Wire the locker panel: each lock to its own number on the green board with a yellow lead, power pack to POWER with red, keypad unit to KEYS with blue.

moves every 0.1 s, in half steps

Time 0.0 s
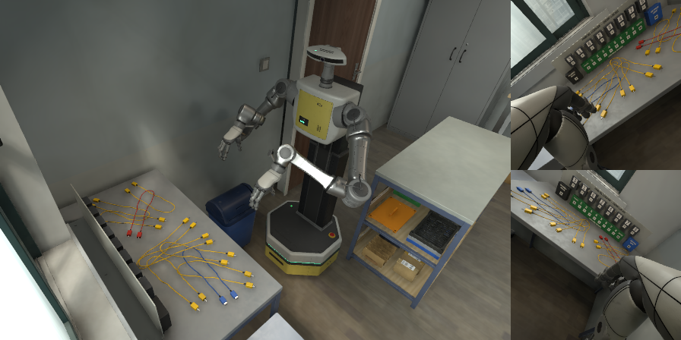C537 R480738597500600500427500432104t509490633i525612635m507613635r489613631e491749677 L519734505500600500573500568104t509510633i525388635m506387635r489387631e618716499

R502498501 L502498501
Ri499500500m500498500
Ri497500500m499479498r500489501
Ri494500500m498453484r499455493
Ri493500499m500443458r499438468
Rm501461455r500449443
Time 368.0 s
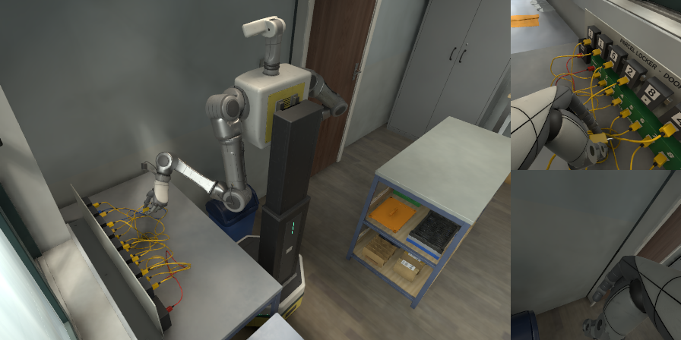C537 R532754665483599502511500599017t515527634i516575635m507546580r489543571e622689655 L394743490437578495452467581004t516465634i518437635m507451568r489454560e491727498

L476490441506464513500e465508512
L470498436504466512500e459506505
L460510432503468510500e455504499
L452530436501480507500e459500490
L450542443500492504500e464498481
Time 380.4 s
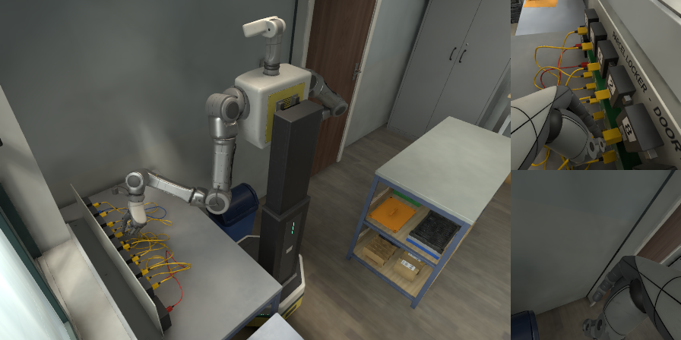C537 R532754665483599502511500599017t515527634i516575635m507546580r489544571e623689655 L378751467440580492435458563000t517458633i518442634m507453576r489456568e472727493

L477502478t503475488i505523488m500500497r500500497
L472504474t502476489i504522489m500500497r500499497
L473504472t502478491i504521490m500500497r500499497
L480506479t502480492i504520491m500500497r500499497
L486506486t502480492i504519491m500500497r500499497
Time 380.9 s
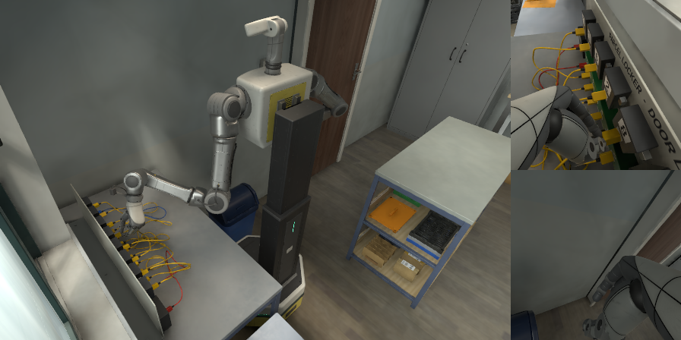C537 R533754665483598501511500599017t515527634i516575635m507546580r489544571e622690655 L377751465440580492435458563000t517457633i518442634m507452571r489455563e470726492

L496504494t501481493i503518492m500500497
L499504497t501482493i503517493m500499497r500499499
L501504498t501482493r500499499
L501502498t502483494i503515494
Lt501486495i502512495
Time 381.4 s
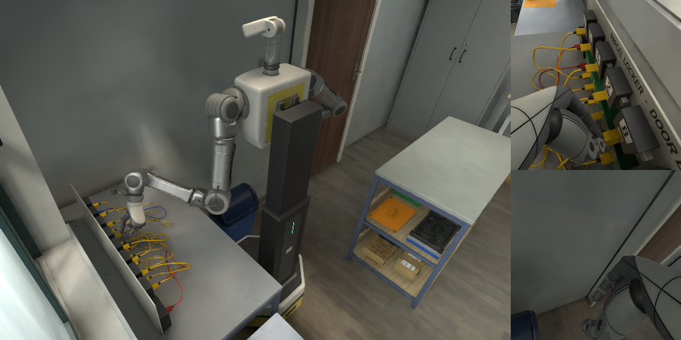C537 R532754665483599502511500599017t515527634i516575635m507546580r489543571e622689655 L377751466440579491435458563000t517458633i518443634m507451568r489454560e472727493

Lt500491498i501507498m500500501r500500501
Lt500496499i500503499m500501502r500501502
Lt500496499m500500502r500501503
L501504498t500500499i500499499m500500502r500501504
L504504501t498507500i499491500m500500505r500501506
Lt498512501i499486501m500501508r500501506
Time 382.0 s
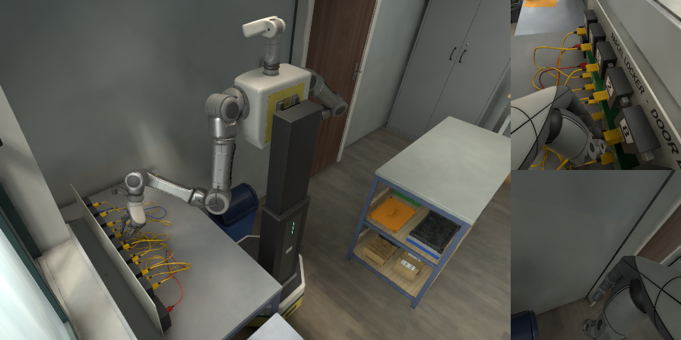C537 R532754665483599502511500599017t515527634i516575635m507546580r489543571e622689655 L377751466440579491435458563000t517461633i518439634m507452572r489455566e472727494

L504496500498500499500t498512501m500501505r500501506
L514474503497500497500t499507500i499493501m500500502
L519452512495500496500m500500502e494498493
L499446536500500500500e476500506
L473452558507500505500m500500502e455504525
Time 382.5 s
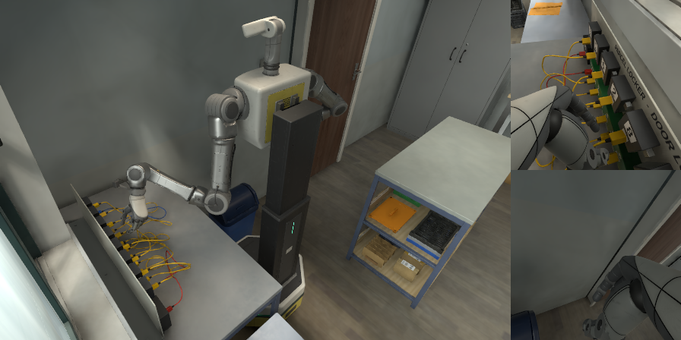C537 R532754665483599502511500599017t515527634i516575635m507546580r489543571e622689655 L379744469441580490434460564016t515472634i516426636m507453578r489456571e471727494

L451468575512500509500m500500502e444506542
L441484578513500512500e444506549
L438498574513500512500e452504550
L441508567514500512500e460502546
L444520555513502512500e472500538
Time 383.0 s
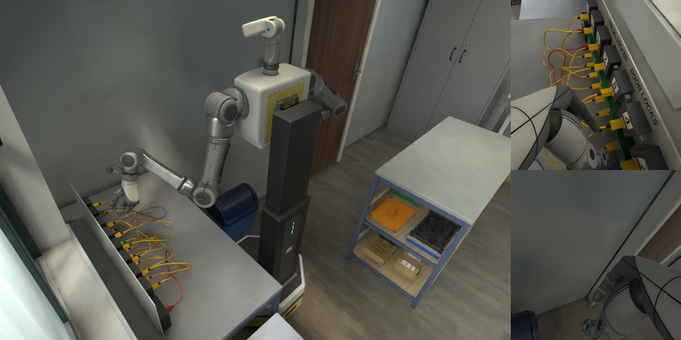C537 R532754665483599502511500599017t515527634i516575635m507546580r489543571e622689655 L364740489434575498438447559017t515472634i516426636m507453580r489456571e458728505

L449530540513502512500e482502529
L460538519511500511500e494502515
L470542501509500510500
L477536493508500507500
L484530491506500507500
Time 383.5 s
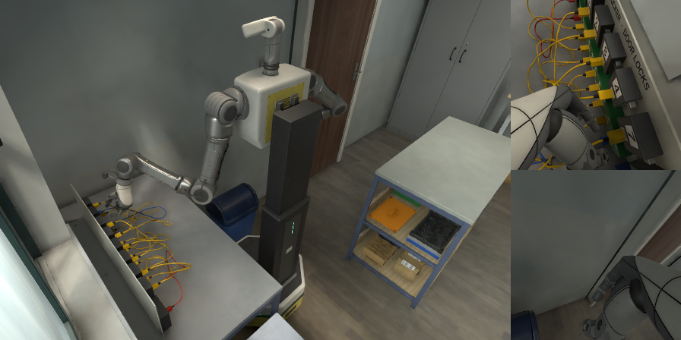C537 R532754665483599502511500599017t515527634i516575635m507546580r489543571e623689655 L353749494428569505444437554017t515472634i516426636m507453580r489456571e455728509

L491516494
hold
hold
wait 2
L503500497t500499501i500503500
Lt501496501i500506500
